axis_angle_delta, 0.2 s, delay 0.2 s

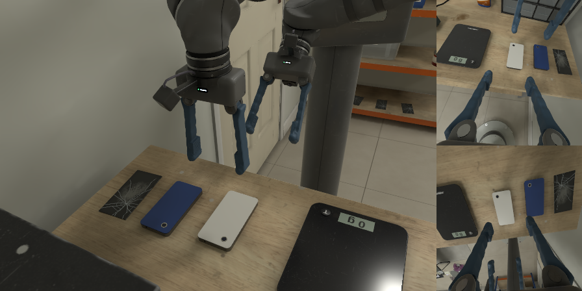R 590 -326 146, 1 0 -100, -41 -91 0, 80. L 468 -226 116, 66 -29 -69, -40 -92 0, 80. Camera 1061 -263 508, -81 -10 -58, -7 99 -7

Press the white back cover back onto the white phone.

right position: -0.2 -0.1 0.4; rotation: -0.08 0.96 0.29 0.3
left position: -0.3 0.3 0.2; rotation: 0.78 0.51 0.35 0.3
